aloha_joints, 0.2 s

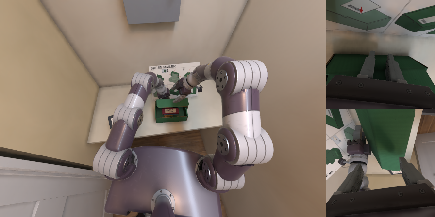R joints -8 18 27 89 -137 -44 53, 484 -21 1128, 9 49 -87, -96 -18 -20, 84. L joints -11 72 -3 72 -150 -30 -4, 597 31 923, 15 -28 -95, 14 -94 31, 28. Torso joints 827. Base. Camera 14 7 1689, 54 5 -84, 10 -100 0
[-0.186, 1.257, -0.055, 1.257, -2.622, -0.529, -0.078, 0.30, -0.143, 0.322, 0.474, 1.550, -2.388, -0.769, 0.930, 0.89, 0.827, 0.000, 0.000, 0.000]

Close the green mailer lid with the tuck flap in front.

[-0.187, 1.257, -0.055, 1.257, -2.620, -0.525, -0.078, 0.30, -0.144, 0.345, 0.495, 1.545, -2.356, -0.733, 0.905, 0.89, 0.827, 0.000, 0.000, 0.000]
